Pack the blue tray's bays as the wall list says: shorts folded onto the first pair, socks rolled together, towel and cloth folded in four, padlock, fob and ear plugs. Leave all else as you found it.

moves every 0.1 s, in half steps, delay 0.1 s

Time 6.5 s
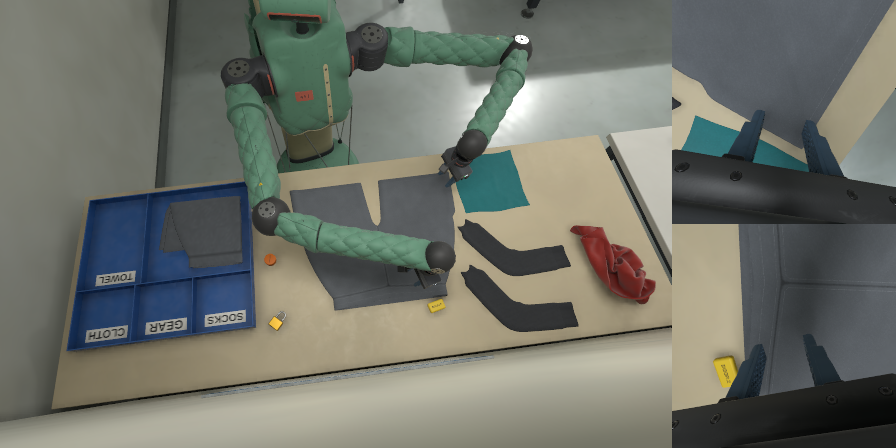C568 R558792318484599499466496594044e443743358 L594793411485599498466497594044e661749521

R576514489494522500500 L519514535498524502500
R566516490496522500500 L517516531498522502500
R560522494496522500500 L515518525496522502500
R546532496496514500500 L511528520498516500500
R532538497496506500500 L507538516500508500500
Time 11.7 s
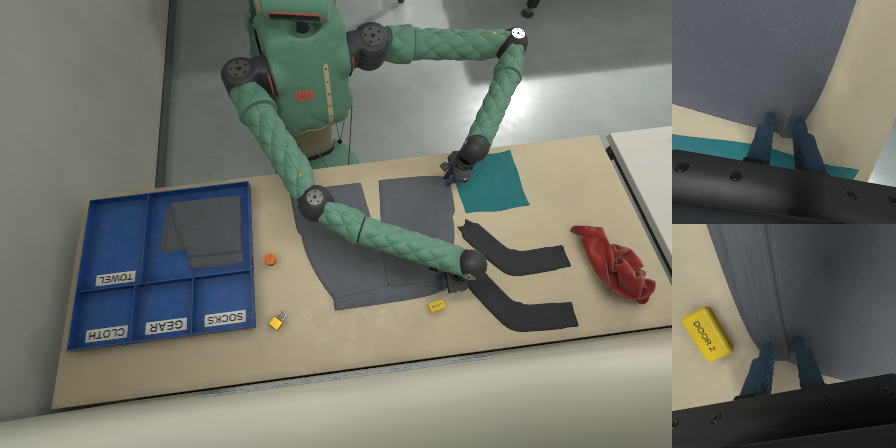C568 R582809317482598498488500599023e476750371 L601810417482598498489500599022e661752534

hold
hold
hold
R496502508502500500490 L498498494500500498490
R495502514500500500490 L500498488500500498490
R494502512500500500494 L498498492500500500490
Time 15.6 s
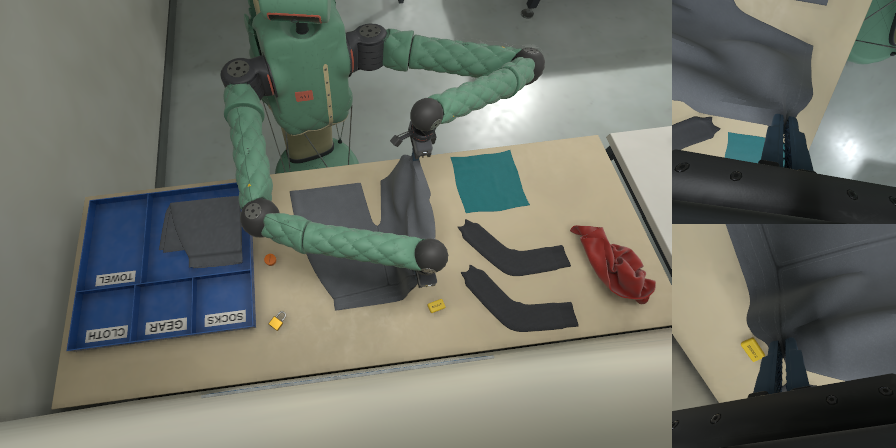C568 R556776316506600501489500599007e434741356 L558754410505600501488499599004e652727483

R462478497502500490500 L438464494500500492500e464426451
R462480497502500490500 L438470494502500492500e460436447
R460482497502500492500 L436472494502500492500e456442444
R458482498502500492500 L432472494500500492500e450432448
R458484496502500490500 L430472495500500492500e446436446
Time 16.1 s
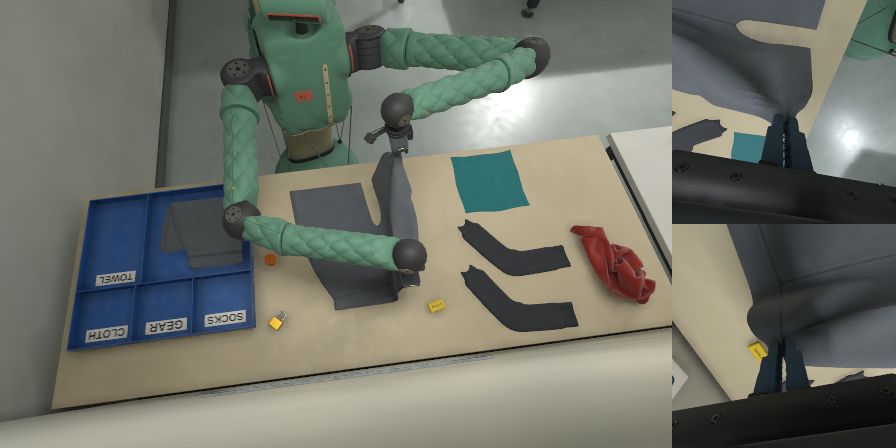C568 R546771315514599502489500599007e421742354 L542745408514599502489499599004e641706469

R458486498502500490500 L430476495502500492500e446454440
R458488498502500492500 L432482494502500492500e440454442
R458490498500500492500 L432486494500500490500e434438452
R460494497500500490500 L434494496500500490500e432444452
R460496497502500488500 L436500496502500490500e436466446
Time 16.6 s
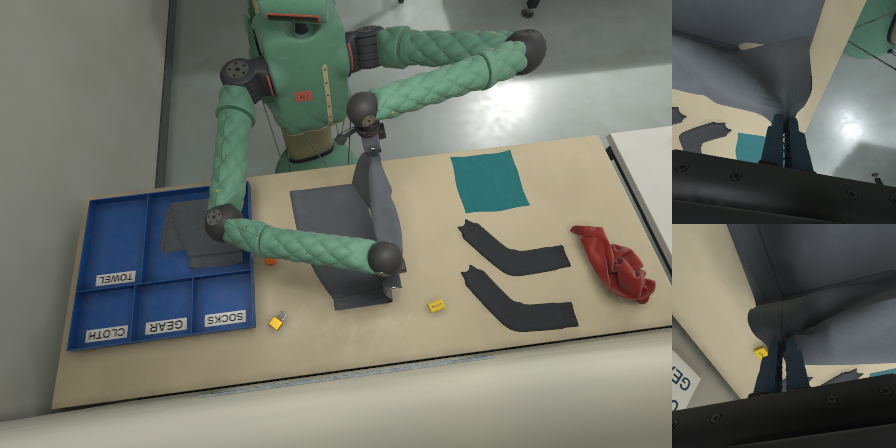C568 R535768313522597503489500599007e407744354 L523740406523597503489500599004e625686456

R460504495502500488500 L438510494502500490500
R462512497502500488500 L438518492502500490500
R464516497502500488500 L438526494502500488500
R464518497502500490500 L440532496500500488500
R468518499502500490500 L446534498500500490500e438500446
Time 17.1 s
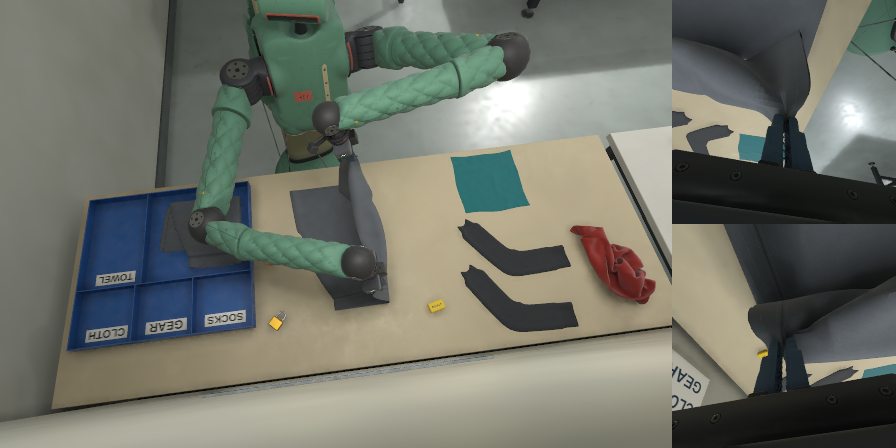C568 R524771312533594504489500599007e392751355 L506744404533594505488499599004e606679441

R474518501502500490500 L456534500502500492500
R482514503502500494500 L470526499500500494500
R490508502502500496500 L480518501
R496504502 L492508502500500500500
hold
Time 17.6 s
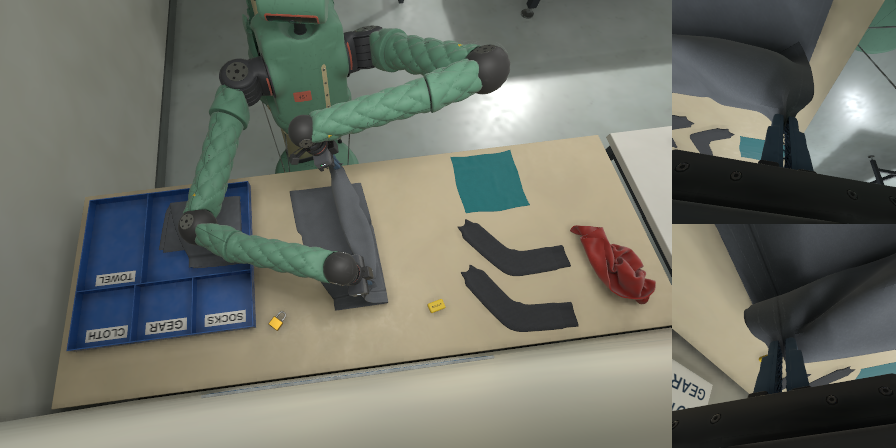C568 R518776312540591505488499599007e384757357 L495753403540592505488500599004e592678430

hold
hold
hold
hold
R500494502 L502498504
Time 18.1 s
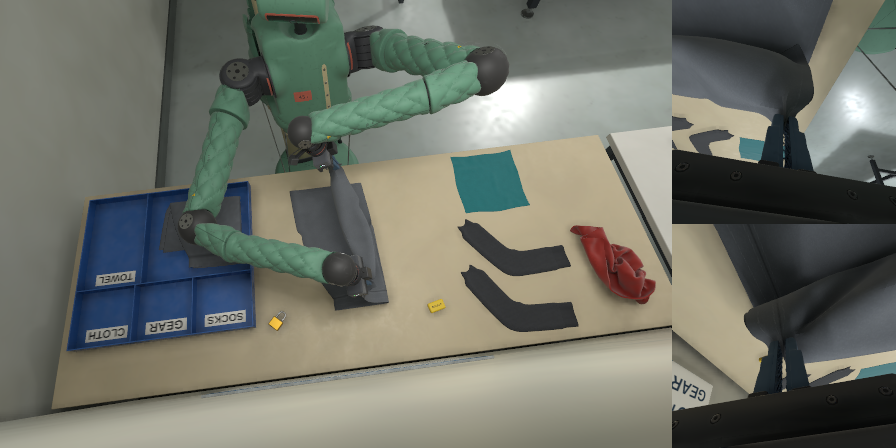C568 R517776312540591505489499599007e383757357 L494753403540592505488500599004e592678430

R500492504
hold
L502496504
hold
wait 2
R496502502500500498500 L490506502500500496500e476484495
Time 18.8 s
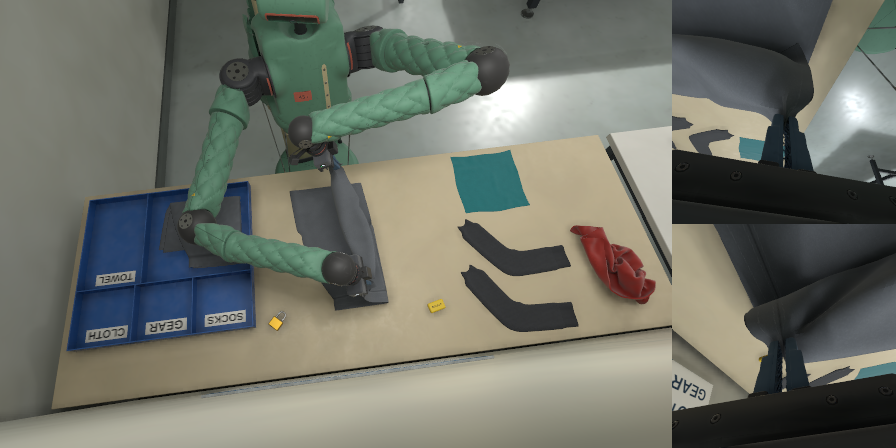C568 R517775312540591505488499599007e383757357 L495753403540592505488500599004e592678430

R490506500500500494500 L480516501500500492500e452464494
R482512501500500488500 L468524499500502490500e439476480
R478518501501500486500 L460530497502500488500
R476522499501500486500 L460536497501500486500
R480520499501500486500 L462538497501500486500
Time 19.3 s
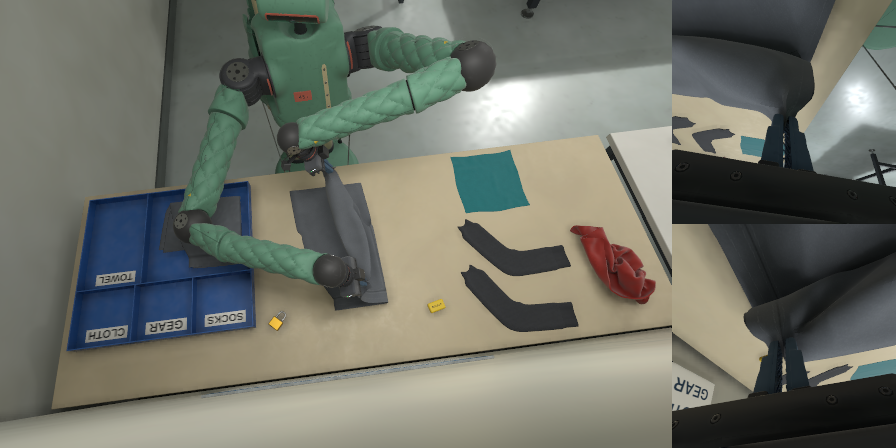C568 R513779311547588506489500599007e376762359 L488759402547588506488500599004e578672426

R480522501501500486500 L464538499501500486500
R480520501501500486500 L462536499501500486500e425512463
R478520499501502486500 L462538499499500486500e407486479
R478522501501500484500 L462540499499502486500e403484484
R478522501501500484500 L464538499502502488500e417508475
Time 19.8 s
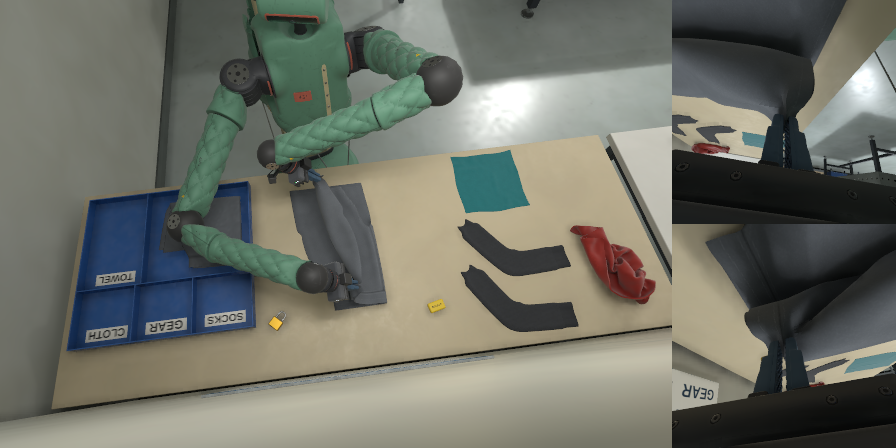C568 R507786310558581507489500599007e366770363 L477770401559580507488500599004e556671418

R480522499501500486500 L466538497502500488500
R482526501501500486500 L468542499501500486500
R482526501501500486500 L466544499501500486500
R480526501501500486500 L464542499501500486500
R480526501501500486500 L466542499501500486500
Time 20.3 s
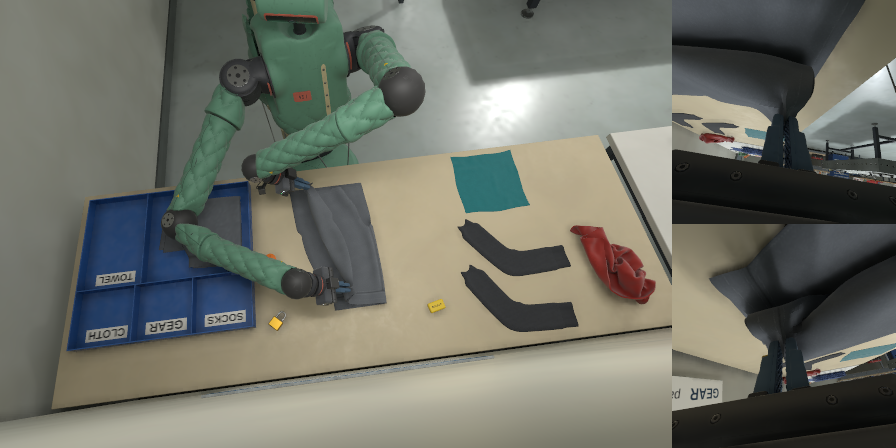C568 R501793310569572508489500599006e358779369 L467782400569572508489500599004e535675411

R482524501501500484500 L468544499501500486500e425540479
R484522501501500484500 L472544499499500486500
R482522501501500486500 L472546499499500486500
R502496502500500500500 L506492502500500502500
hold
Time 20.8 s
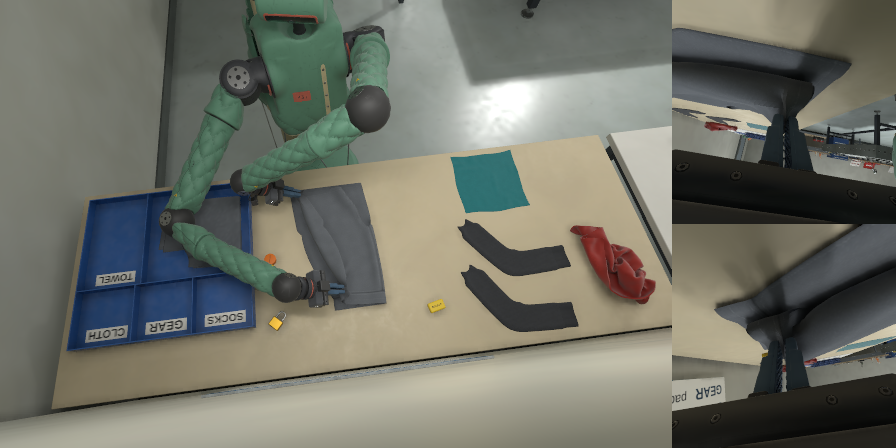C568 R497798310576564509488500599006e352785373 L458795399579561509488500599004e515685406

hold
L498498504
hold
hold
hold
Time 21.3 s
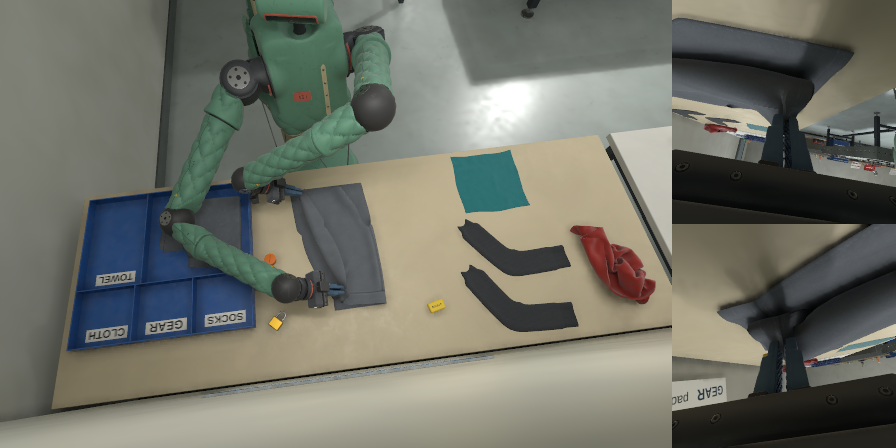C568 R497799309576564509489500599006e352786374 L460792399577564509488500599004e520683407

hold
hold
hold
Re506496496
Re500476492
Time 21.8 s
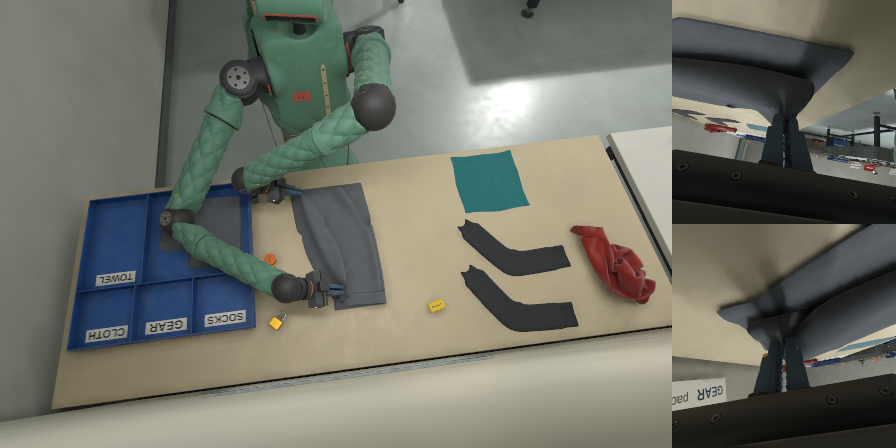C568 R497799310576564509489500599006e352786374 L460792399577564509488500599004e520683407

Re494460490
Re492454490
Re494452490
R500496502e496452490
Re500454490
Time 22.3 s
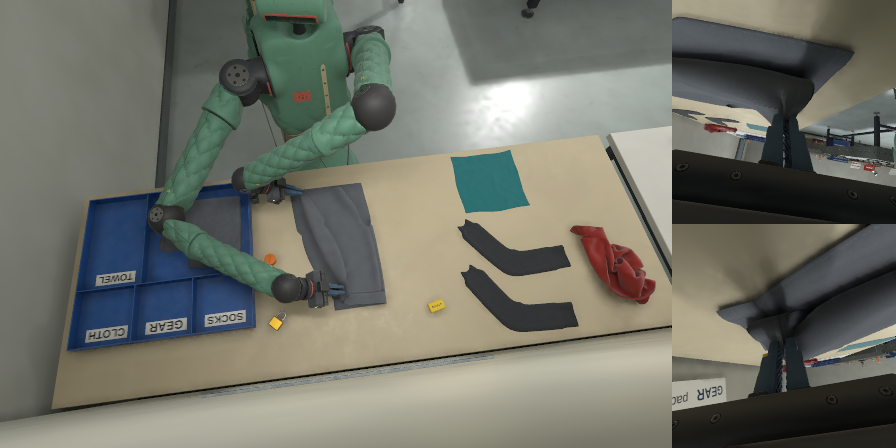C568 R497799310576564509489500599006e349774372 L460792399577564509488500599004e520682407

Re500458492
Re502458492
Re504458492
Re506458492
Re508458492
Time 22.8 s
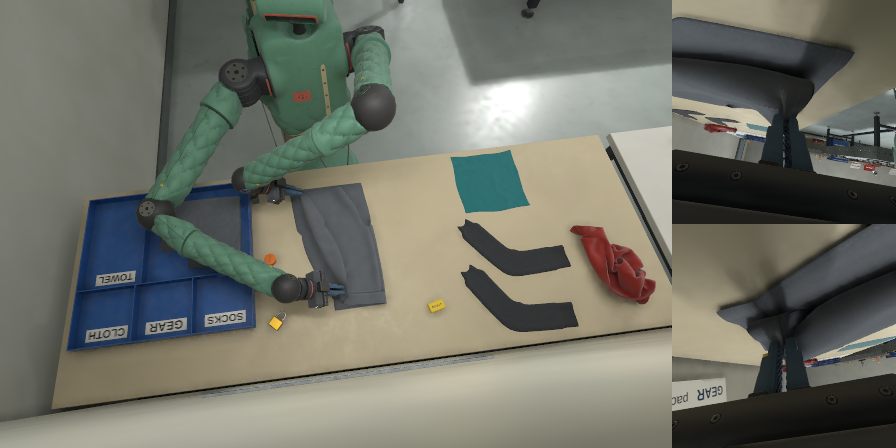C568 R497799309576564509489500599006e347759370 L460792399577564509488500599004e520682407

Re510460492
Re512460492
Re512462492 Le498512494
Re512468492
hold
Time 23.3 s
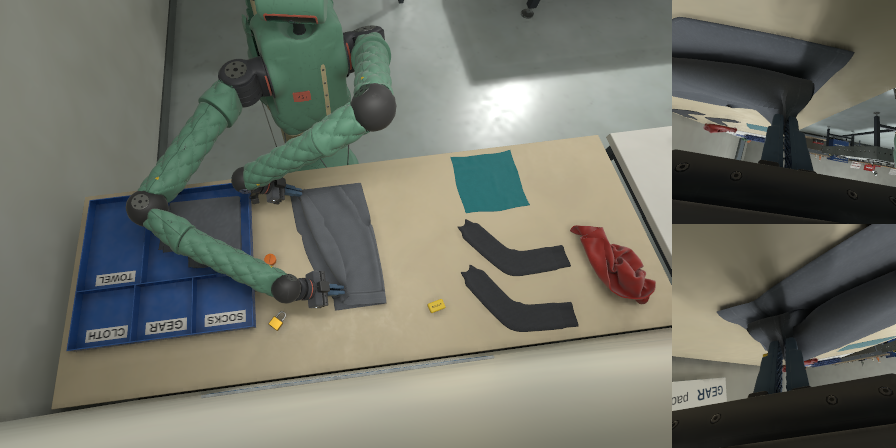C568 R497799309577564509489500599006e348745369 L460792399577564509488500599004e520683407

hold
hold
hold
hold
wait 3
Le506520492
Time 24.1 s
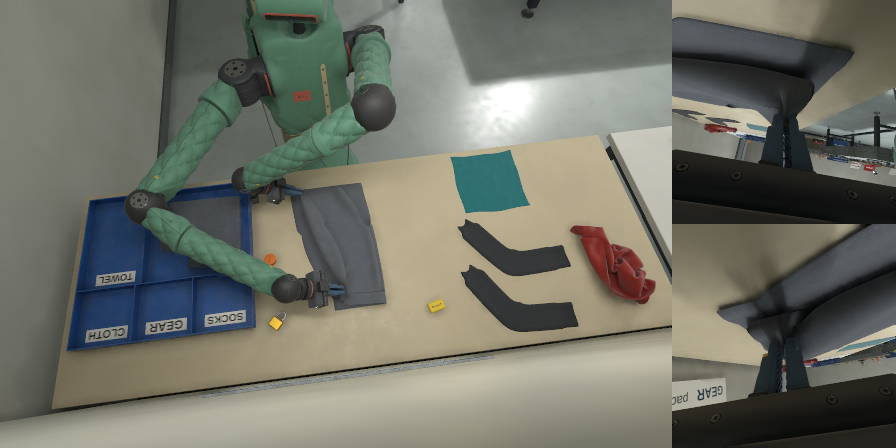C568 R497799309576564509489500599006e348743369 L460792399577564509488500599004e520682407

Re508506496 Le517538483
Le523548477
Le523548477
Le515542481
R500496502500500496500 L498500502500500496500
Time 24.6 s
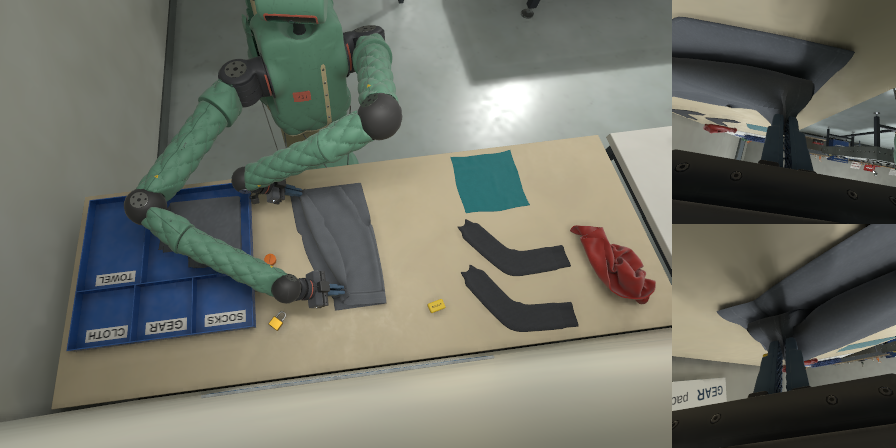C568 R497799309576564509489500599006e348742369 L460792399576564509488500599004e525689404

R500496502502500490500 L498502502500500492500e470504499
R498498502501500484500 L496506504502500488500e456504500
R500498502501500480500 L492506504501502484500
R502498502503500480500 L494508502501502484500
R502500502503500480500 L496508502501500484500
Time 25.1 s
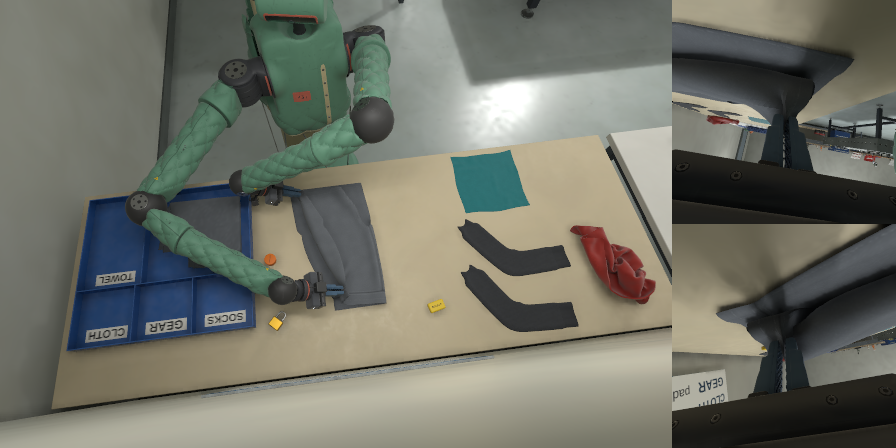C568 R497799309583555509489500599006e345749370 L459793399582556509489500599004e518691403

R502498502501500482500 L496506502501500486500
R500496502501500484500 L496506504501500486500
R500496502501500486500 L498502502500500490500
L498500502500500494500e488522492
R502496502500502496500
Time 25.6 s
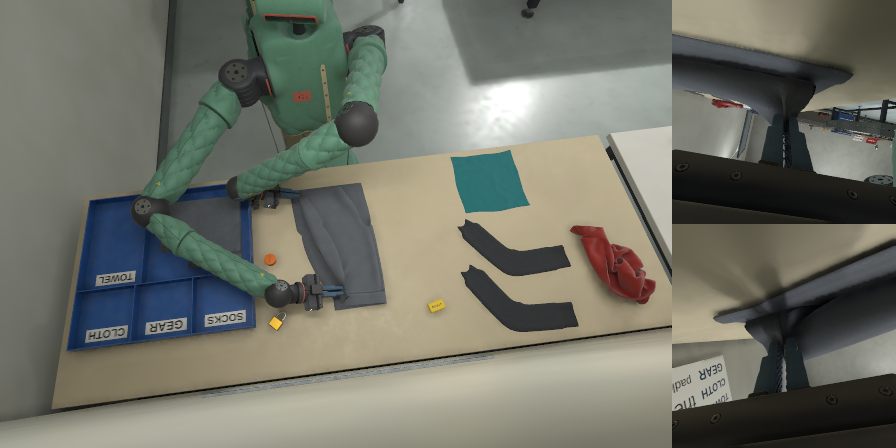C568 R497799309591541511488500599006e343760373 L458796399589545510489500599004e509694403

hold
hold
hold
hold
R502496502500500500540 L500498502500500500540
R502496502500500500540 L500498504500500500540
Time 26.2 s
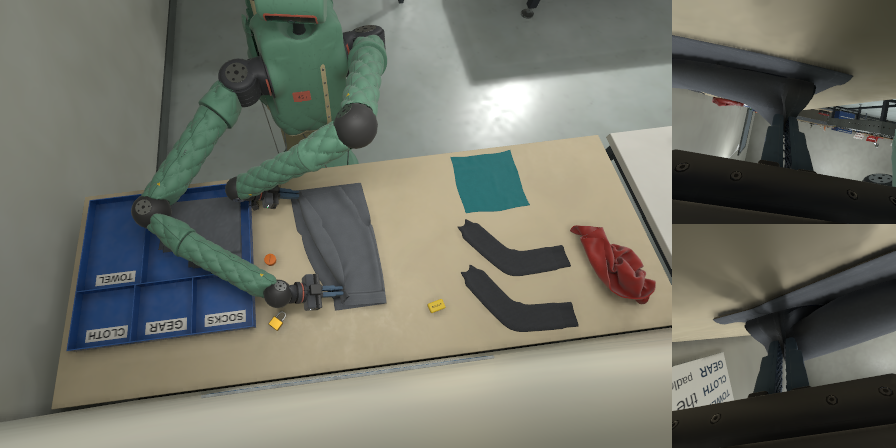C568 R497799309591539510489500599006e342761373 L458796399589544510489500599004e509695402

R502498502500500500540 L502498504500500500540
R500498502500500500529 L502498502500500500535
R500496504
hold
hold
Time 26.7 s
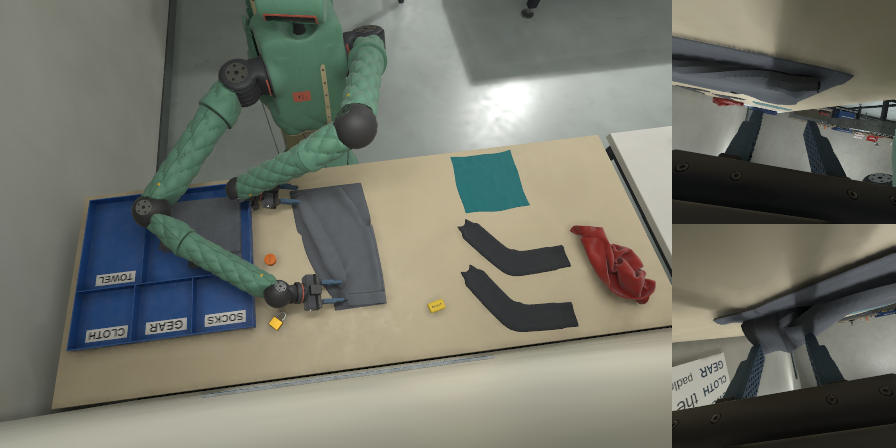C568 R497799309592539510489500599048e342761373 L458796399589544510489500599048e509695402

R502496502
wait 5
R502496504
hold
hold
R500496502 L500496502
R492488500498500506500 L492490502498500508500
R480478501499500514500 L482482501499500516500
R472468501497498522500 L482472501497500522500e512474510
R468464499497498528500 L484466501495500526500e513448522
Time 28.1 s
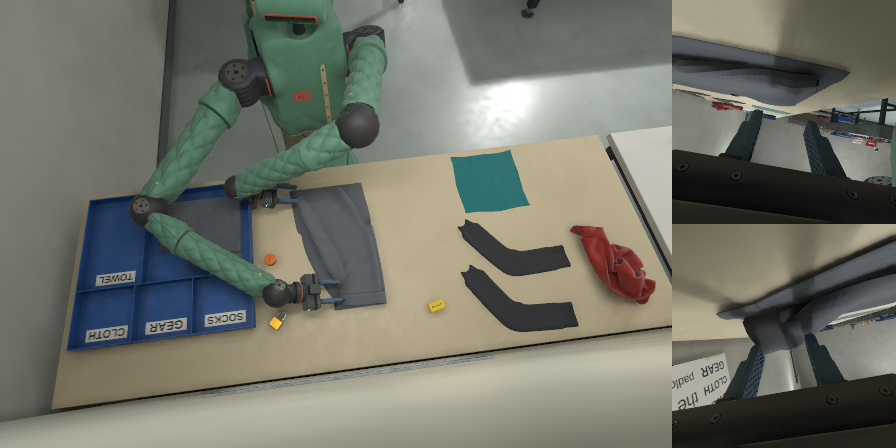C568 R495797309590543510489500599048e341757373 L456794399587549510489500599048e511694402

R468464503497500530500 L490466500497500528500e531462515
R470466505495500532500 L496468500497500528500
R476470505495500534500e514434493 L504470498497500528500
R478470509497500534500e518432493 L508470494497500528500
R480474513497500530500 L510476496497500524500
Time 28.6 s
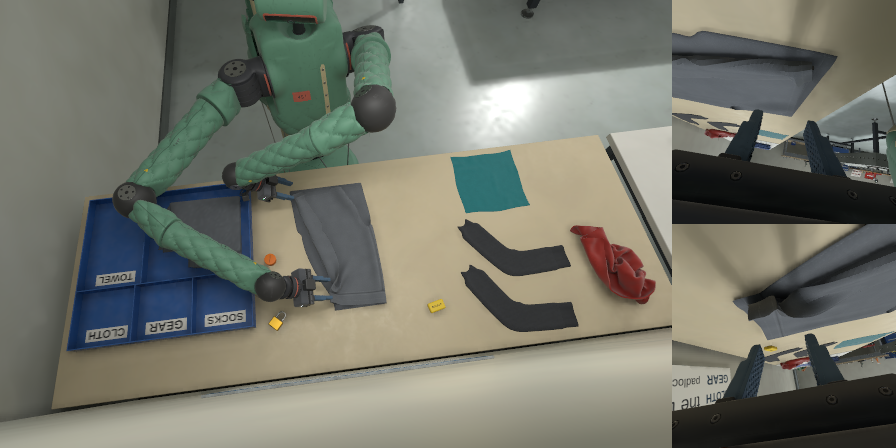C568 R486789309574567508489500599048e341737373 L453786398571570508489500599048e523683407

R482478513497500526500 L510482498497500520500
R490484510497500520500 L510486498499500516500
R496490508499500514500 L510490500500500512500
L506492502
hold
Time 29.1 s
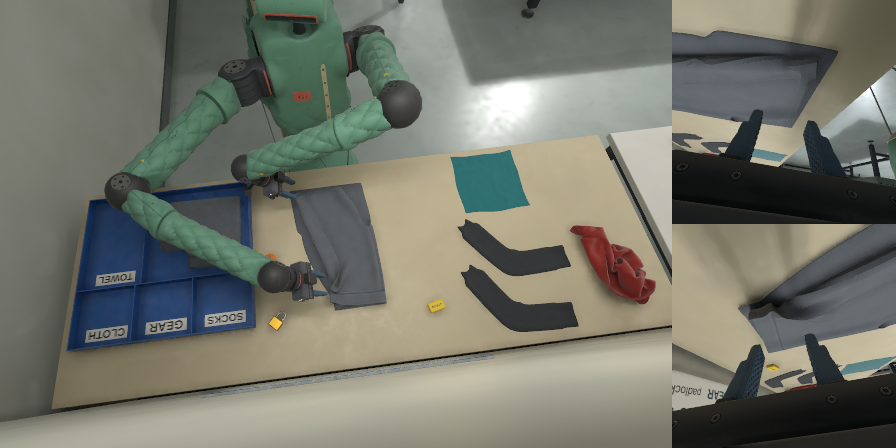C568 R482785311558581506489500599048e343725373 L456782397557582506489500599048e537682408

L500498502
hold
hold
hold
R502496504
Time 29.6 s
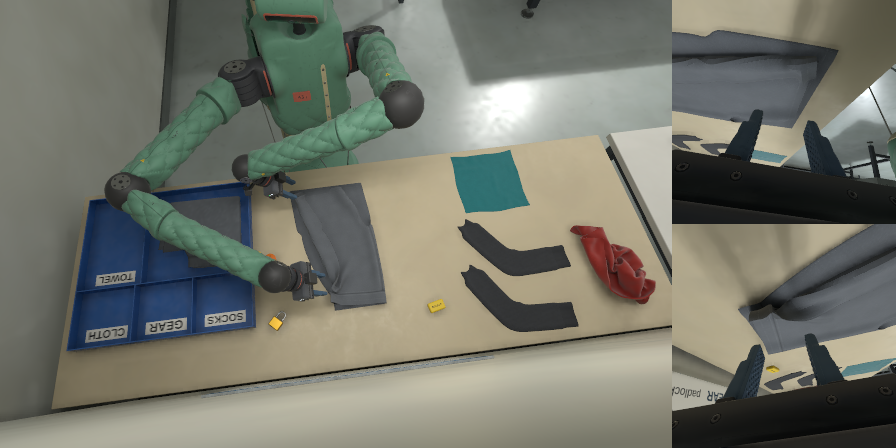C568 R482784311557582506489500599048e343725373 L456782396557582507489500599048e538682408

R502496504 L504498504
hold
L502496502
L500496502
hold
R505496514498500504532 L504500504498500504500
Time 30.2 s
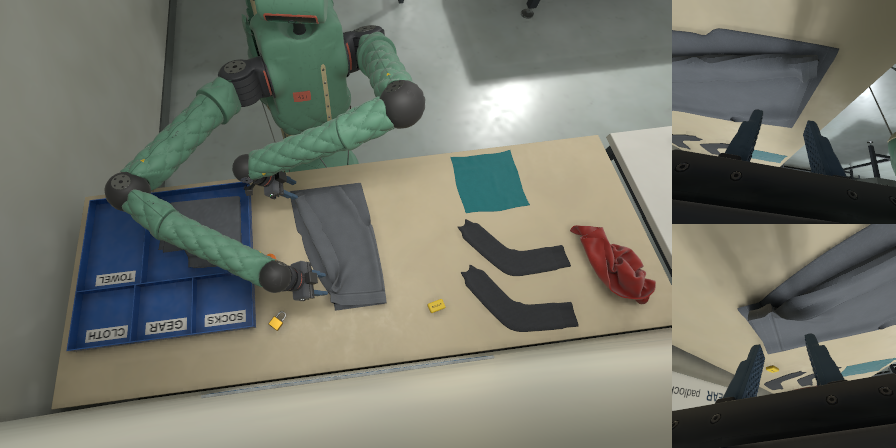C568 R482784312557582506489500599048e343725373 L456782397557582507489500599048e538682408

R511498534498500510500 L512502504498500510500
R520502555499500518500 L524506505499500516500
R525508573497500524500e534464489 L534512505497500524500
R529510581497500528500e544456486 L536518505495500528500
R527514579497500530500e549460484 L532520505497500528500
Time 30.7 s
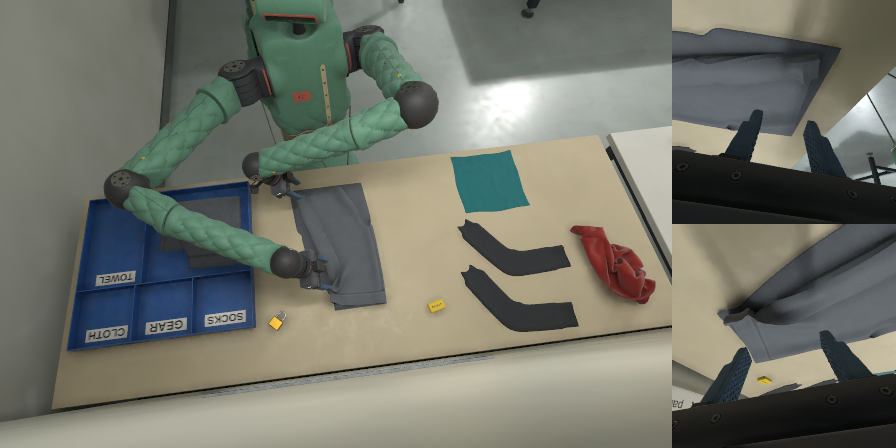C568 R486786322547588505489500599080e347719372 L461784397547588505489500599048e550684409

R523518573497500530500e559464482 L530522505497500528500e586538507
R520518561497500528500e563468480 L528522505497500528500e586538511
R522518557497498528500e573468479 L528524505497500530500e591546513
R522522549497500530500 L528524505497500528500
R522522541497500530500 L528526505497498530500
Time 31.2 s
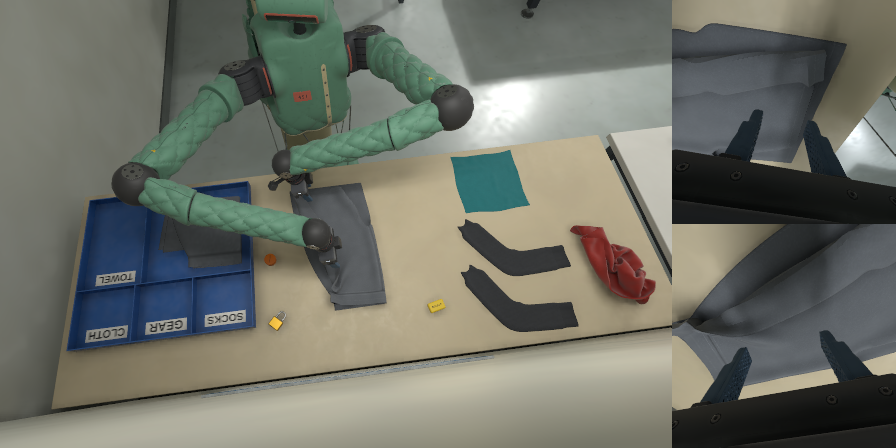C568 R492791341521598502489500599080e362706368 L469791398521598502489500599048e574692412

R521522533497500530500 L528526505497500530500
R519526529497500532500 L528528505495500532500
R517530525495500532500 L524532505495500532500
R515532519495500528500 L520534505497500528500
R506534512497500524500e580502487 L510534504497500524500e559564524
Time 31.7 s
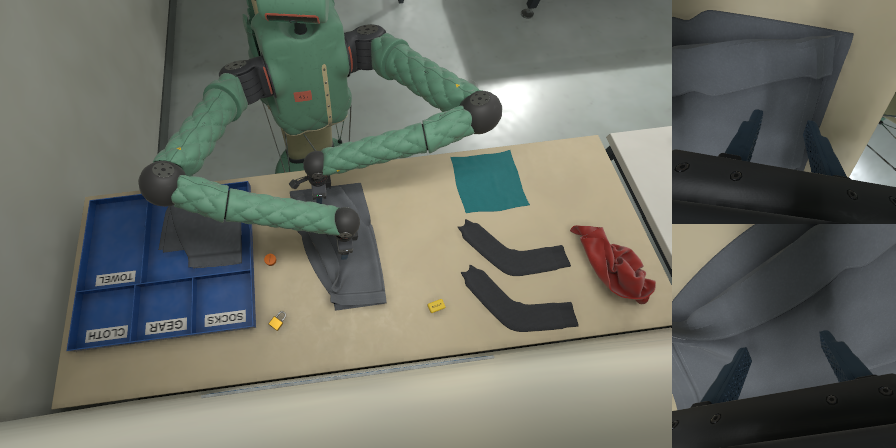C568 R498799349492600499489500599080e385699364 L477799398492600499489500599048e599708420

R500532506499500516500e556508490 L500532502499500516500e534548511
R496528502 L496528502498500508500e514536501
R496518500500498502500 L496518502
R496508502 L498508502
R500500504500500500500
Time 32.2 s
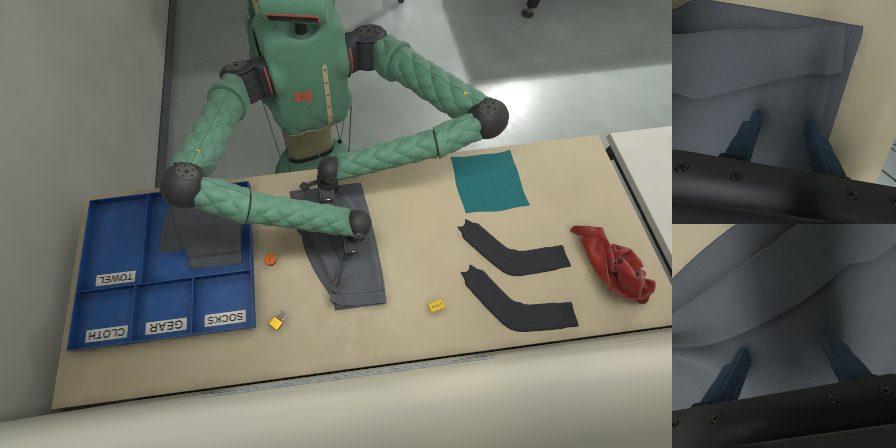C568 R498808350479598498489500599080e396699362 L478808399479598497489500599048e607718423

hold
hold
hold
hold
R496498500 L498498500
L496498500
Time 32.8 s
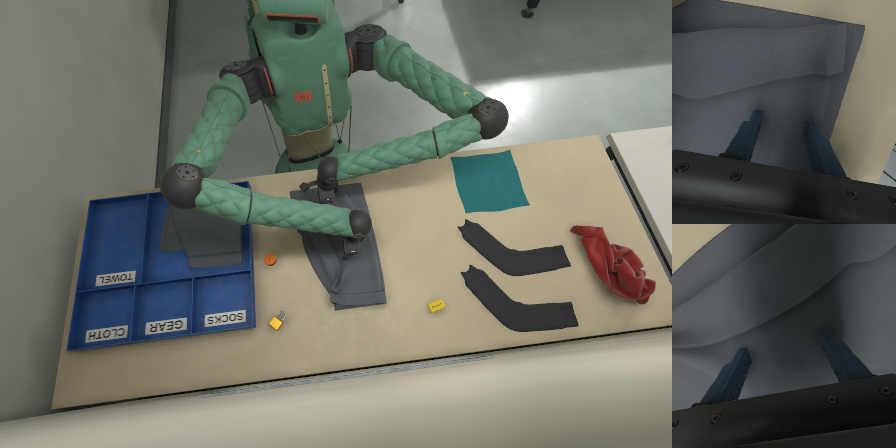C568 R498808351479598498488500599080e396700362 L478808399479598497489500599048e607718423

hold
hold
hold
R492498500 L494498502
R482498499 L484498501
R470496499 L472498499
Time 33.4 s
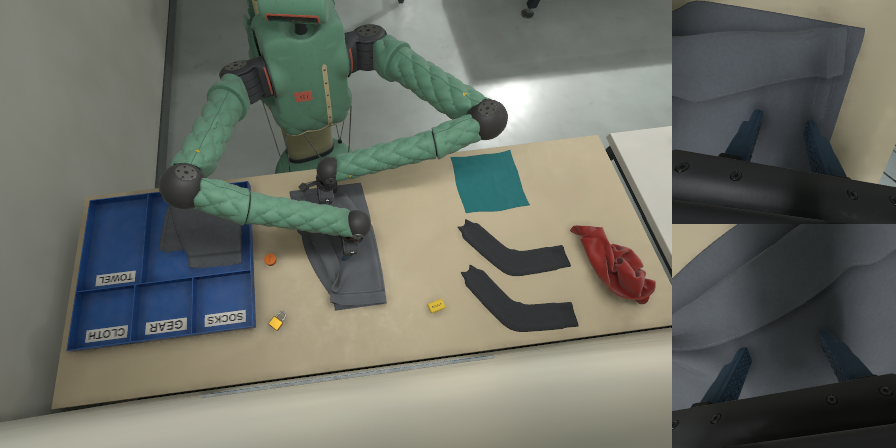C568 R497808350479598498488500599080e395700362 L477808398479598497489500599048e606718422

R460496497 L466498497
R458498498 L464498497
R458498498 L462498497
R460498497e472504503 L464498499e467506477
R460498497 L464498499e469502479
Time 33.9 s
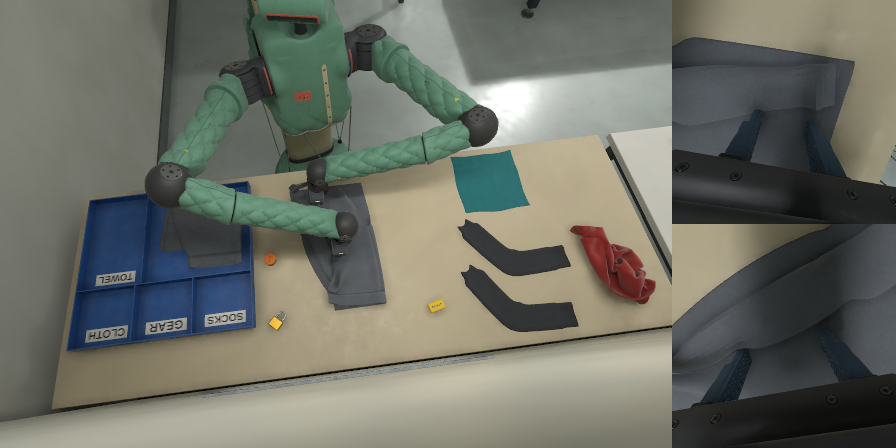C568 R487809349479598498489500599080e385700364 L468808397479598497489500599048e598719416

R464496497 L468496499
R470498499 L472498499
R478498499 L480498499
R484498501 L486498501
hold
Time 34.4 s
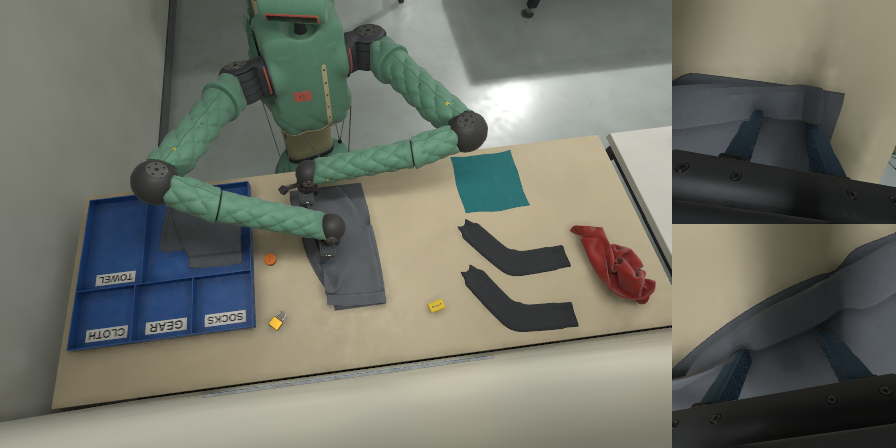C568 R478809348479598498488500599080e376700366 L460808396479598497489500599048e590718411

hold
hold
hold
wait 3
R490496500 L490496500
R478494499 L478494501
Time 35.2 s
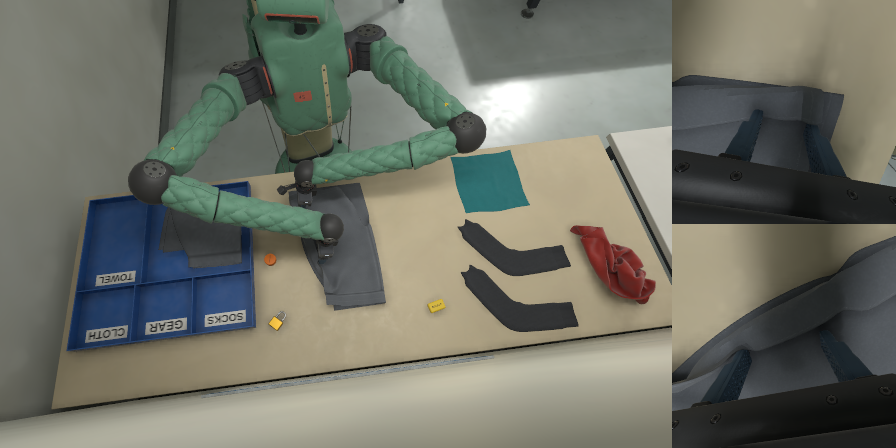C568 R477809348479598498489500599080e375700366 L459808396479598497489500599048e589718411

R462494499 L464494499
R454494498e456524506 L458496498
R450494496e448544504 L458496498
R450496498 L460496497
R454498498 L464496499500500500500
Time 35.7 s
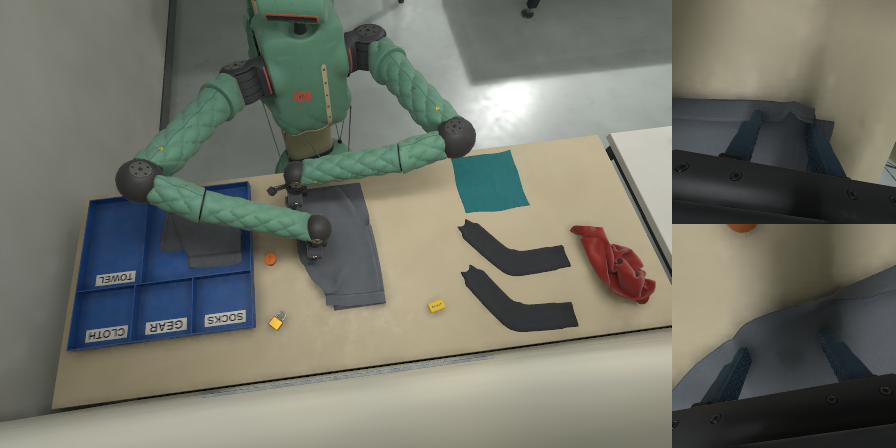C568 R466808347479598498489500599080e363704369 L449808395479598497489500599048e580718406

R460494497500500498500 L466494499500500498500e461504483
R464484497500500494500 L470484499502500494500e455490486
R470472499502500490500 L472474501502500490500
R476464501502500488500 L476466499502500488500
R482462501500500488500 L482462499500500488500
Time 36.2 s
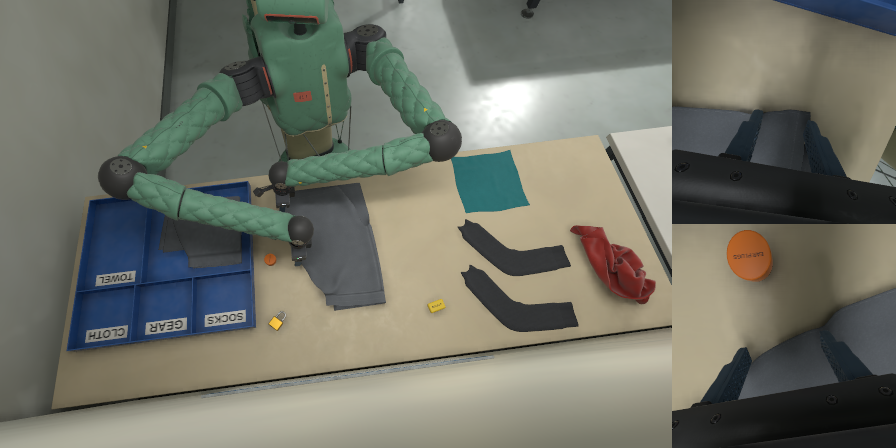C568 R455805346484599498488500599080e349707375 L440805394484599499489500599048e569715403

R490466500500500492500 L488466500500500492500
R496476502502500496500 L494476502502500496500
R500486502502500498500 L500486502500500498500
hold
hold
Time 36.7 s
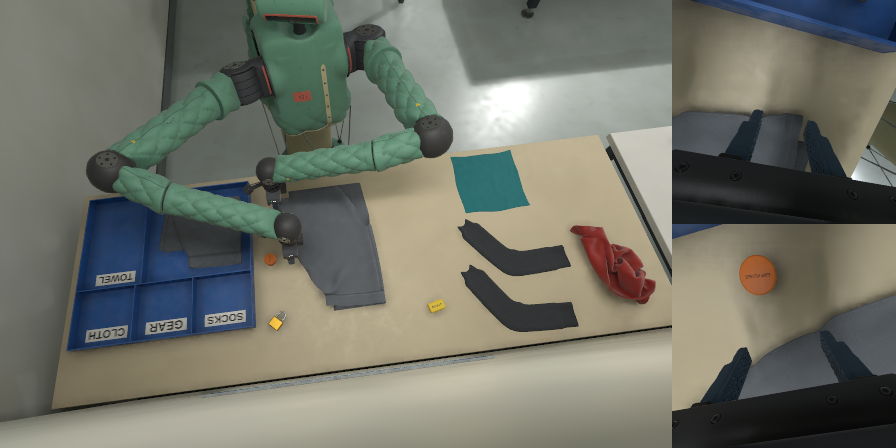C568 R452798345491600499488500599080e341707379 L436798394491600499489500599048e562709402

hold
hold
hold
R504496502
hold
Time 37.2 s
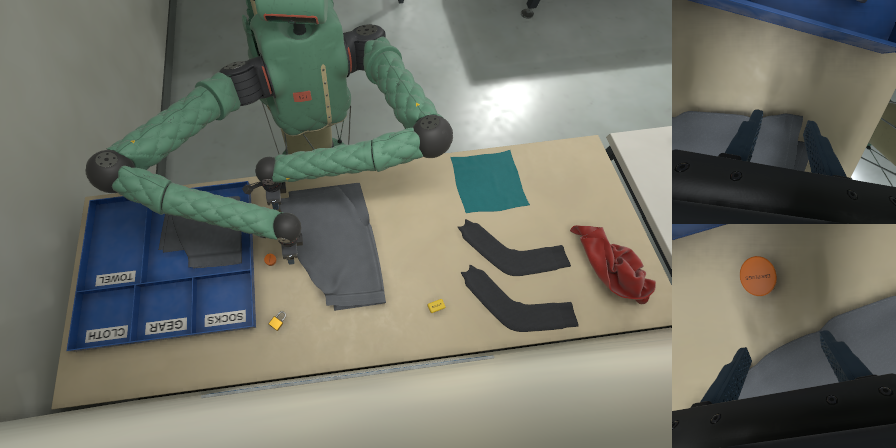C568 R452798345491600499488500599080e340707379 L436798394491600499489500599048e562709402

hold
hold
R506496498502498494460 L506498504502498494490
R512496492504494488460e494514498 L510498504501498486500
R517496485505488482460e496522496 L512496502501498480500
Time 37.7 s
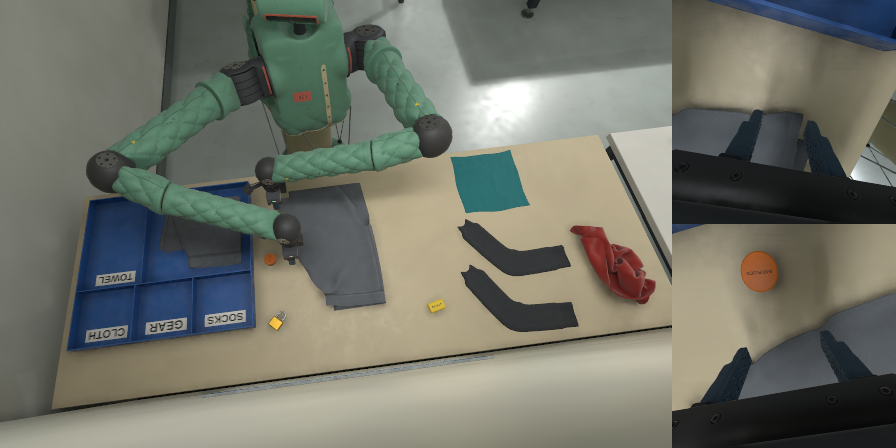C568 R453798344494600500487499599080e340708379 L437798394494600500488500599048e561709402

R525496479507484476460e490530496 L514496501503496476500
R529496475509484474500 L516498501505496474500
R531496473509484474500 L516498499505496472500
R535496471509484474500 L516498499503496472500e448482496
R535494469509484474500 L514496499503496474500e446480498
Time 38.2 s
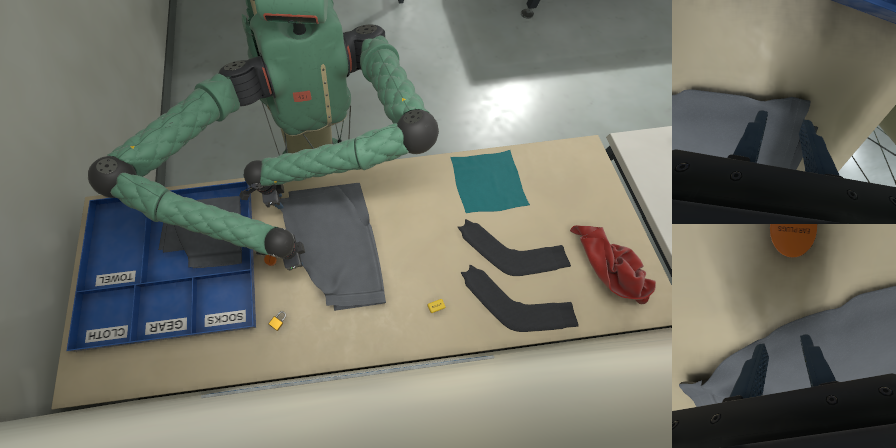C568 R460798337516598509472496596039e337714379 L441798394518598504484499599038e550702401

R537494469509484474500 L512496500505494472500e446488496
R535496469509486474500 L512498498503494472500
R537500465509486474500 L510502496503498472500
R537506465507486474500 L508508496505498474500
R537520465505488476500e529548475 L508516496505498478500
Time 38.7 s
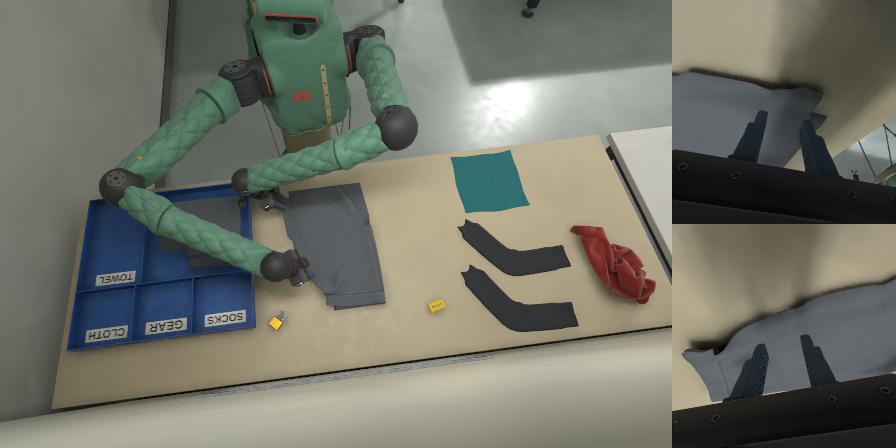C568 R470798328537590522457496590039e340724375 L444799392543590508481500598038e536697401

R535530467505488478500e531550475 L508524496503500480500
R527526477503492484500e527546479 L506522496501502484500
R517518485502496488500e519536485 L502516498502500488500
R510506494
hold
